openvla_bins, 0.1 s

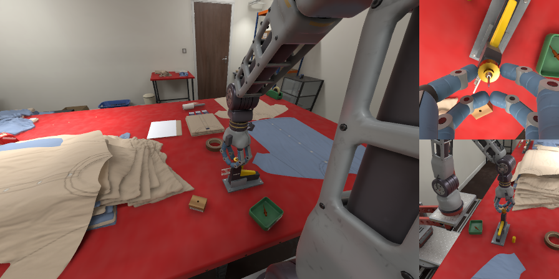R 94 85 554, 0 83 55, 68 40 -61, 25, tips 18 -20 146, 18 21 146, -18 8 141, -18 -8 142. Base. Camera 527, 0 -83 -55

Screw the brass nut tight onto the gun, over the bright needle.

131 129 127 128 92 104 68 128 127 128 128 128 128 128 131 129 128 125 129 128 128 128
